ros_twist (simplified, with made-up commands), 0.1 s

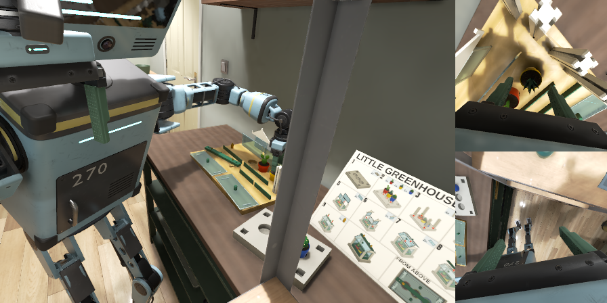R 367 -228 466, 0 0 -100, 0 -100 0, 110. L 405 574 94, 0 0 -100, 0 -100 0, 72. Base. Camera 657 -350 600, -43 79 -44, 86 50 7

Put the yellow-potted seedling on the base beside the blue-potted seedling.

right_twist: {linear: {x: 0.000, y: 0.000, z: 0.000}, angular: {x: 0.00, y: 0.00, z: 0.00}}
right_gripper: {position: 0.110}
left_twist: {linear: {x: 0.000, y: 0.008, z: -0.099}, angular: {x: -0.04, y: -0.06, z: 0.01}}
left_gripper: {position: 0.072}
cmd_vel: {linear: {x: 0.000, y: 0.000}, angular: {z: 0.00}}
